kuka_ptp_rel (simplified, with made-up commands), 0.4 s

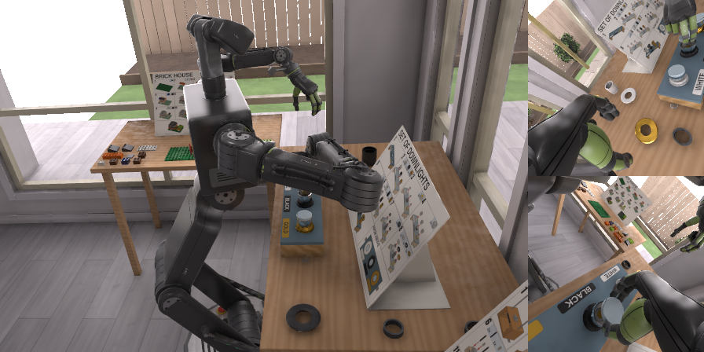R joints 82 41 -98 134 76 -47 0, 267 -11 960, 1 2 -100, -8 100 2, 41, tips 15 17 124, 24 73 125, 6 74 126, -10 43 56, -22 42 51. L joints 102 92 -95 117 109 -63 -28, 380 343 1059, 0 0 -100, -64 77 0, 66, tips 15 -6 124, 23 -87 125, 7 -87 125, -10 -40 65, -22 -39 59. Torso joints 464. Base. Camera -52 -1200 1752, 13 84 -52, 98 -21 -8

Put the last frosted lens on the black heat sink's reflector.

R: PTP_REL {A1 -1.26, A2 -0.08, A3 -0.75, A4 -0.54, A5 -1.59, A6 0.56, A7 -0.25}
R: GRIP(25.8)
L: GRIP(66.1)
